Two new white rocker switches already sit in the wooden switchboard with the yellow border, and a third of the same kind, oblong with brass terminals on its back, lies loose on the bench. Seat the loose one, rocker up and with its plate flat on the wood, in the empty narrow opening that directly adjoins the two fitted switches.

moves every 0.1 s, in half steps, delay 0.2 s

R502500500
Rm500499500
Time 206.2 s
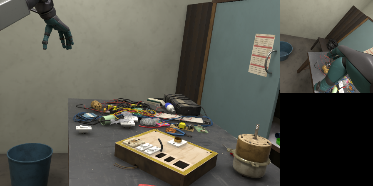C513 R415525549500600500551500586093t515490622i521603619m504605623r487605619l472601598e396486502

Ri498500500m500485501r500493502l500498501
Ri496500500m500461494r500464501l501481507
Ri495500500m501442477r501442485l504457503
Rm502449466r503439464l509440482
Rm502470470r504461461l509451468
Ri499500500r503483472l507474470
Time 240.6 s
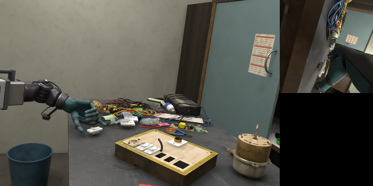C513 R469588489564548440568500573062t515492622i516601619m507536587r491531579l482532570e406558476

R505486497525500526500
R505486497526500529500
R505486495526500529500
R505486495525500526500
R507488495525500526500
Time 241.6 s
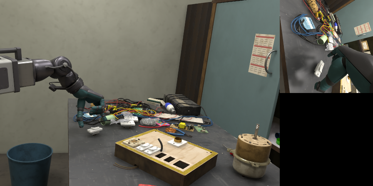C513 R470582488528593475568500574062t515492622i516601619m507536587r491531579l482532570e422537460

R507490495525500526500
R505494497516500518500
R502498498506500508500
hold
R502502500
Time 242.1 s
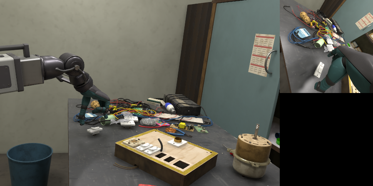C513 R470580487506600495568500574062t515492622i516601619m507536587r491531579l482532570e432533451

hold
hold
R502516498500498500500t500501500i500502500
R504532499500496500500t500504500i500499501
R506536499500496500500t501508500i500495502
R506532499500496500500t500510500i499491502
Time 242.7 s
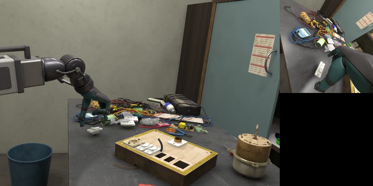C513 R471583486505600495567500574061t515493622i516602619m507536587r491531579l482532570e432534451

R504524501t500511500i500490502
R502516500t500511500i500490502
Rt500510500i500494501
Rt500508500i500494501
R500500502t500506500i500493501
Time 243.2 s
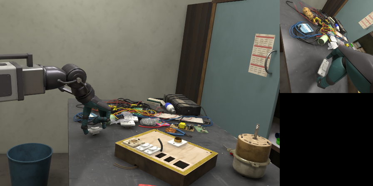C513 R471589486505600496565500576040t515508622i515589622m507536587r491531579l482532570e433540450

Rt500505500i500491501
Rt500504500i500492500
Rt500495500i500498500r500500499
Rt500500499i500495500m500499497r500499497l500500499
Rt500503499i500495500m500498496r500499496l501499496
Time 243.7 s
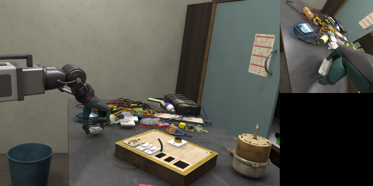C513 R471589486505600496565500576031t515513622i515581623m507536587r491531579l482532570e433541450

Rt500507499i500491500m500498496r500499496
Rt501507500i501491500m500498496r500499496l502499496
R502496500m500498496r500499496l502500496
R502472500t501507499m500498496r500499496l501500496
R502446498t500508499m500499496r500499496l501500497
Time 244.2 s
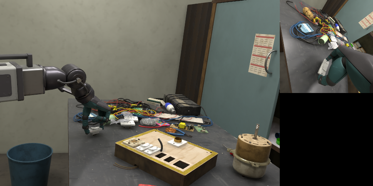C513 R471589486505600496565500576030t515512622i515579623m507534582r491530574l483531565e433541450

R513422489m500499496r500499496l500500497
R528412476r500499496
R549424458m500500497r500499496l500500498
R564446443
R575468433500498500500
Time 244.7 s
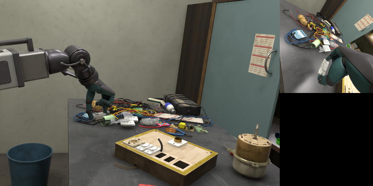C513 R475571482506600496565500576028t515512622i516579623m507532576r492529569l483531560e436528448

R578484427m500501498r500501498
R578496426
R580502426
R580504426m500500499r500501497
R578504426
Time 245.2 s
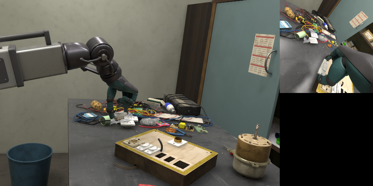C513 R495565463505600496564500576029t515512622i516579623m507533573r492529567l483531559e453521434

R578502427
R578502427498498500500
R578502429
R573502432
R557500447
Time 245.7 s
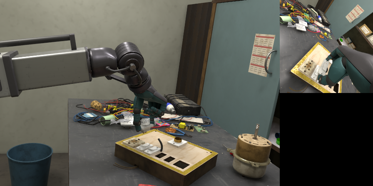C513 R517566443505600496564500577029t515512622i516579623m507533573r492530566l483531558e473521418

R541500464
R520500482
hold
R500500500
hold
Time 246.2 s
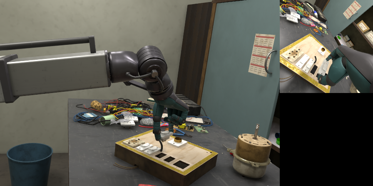C513 R528566433505600495564500577029t515512622i516579623m507533573r492530566l483531558e486521407

R500504502
R499518506
R498532508
R498540508500498498500
R497542505
R497538503
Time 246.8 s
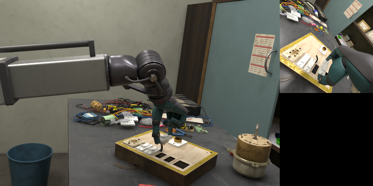C513 R528570433505600495564500577029t515512622i516579623m507533573r492530566l483531558e486524408

R499528504
R500516502
hold
hold
hold
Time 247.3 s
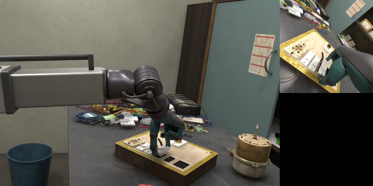C513 R527579434506600496563500578029t515512622i516579623m507533573r492530566l483531558e485531408

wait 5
R501500504
R501502504502500502500
R501506504
R502508502
R500510502
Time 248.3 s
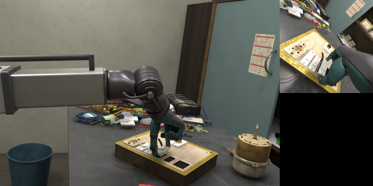C513 R527579434505600496563500578029t515512622i516579623m507533573r492530566l483531558e485531408

R500510500
hold
hold
R500500502
hold
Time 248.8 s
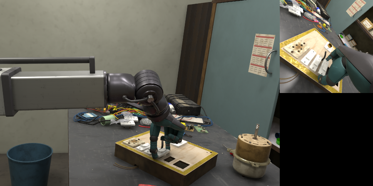C513 R528581434505600496563500578029t515512622i516579623m507533573r492530566l483531558e486533408

hold
R500502502t501505500i500495500r500500499
Rt500501500i500499500r500500499
Rt500499500i500501500r499500500l499500500
R500500502r499500500l499500500
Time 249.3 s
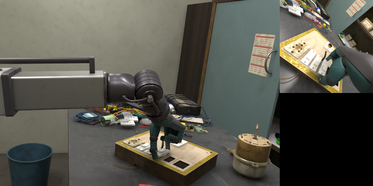C513 R527581434505600496563500578029t515512622i515579623m507533573r492530566l483531558e486533408

Rt500498500r500500499l501500500
Rt500498500i500501500r501500500l501500500
Rt500495500i500503500
R502496502t500492499i500507499m500501506r500500503l500500504
R502474502i500507499m500502508r499501505l500500506
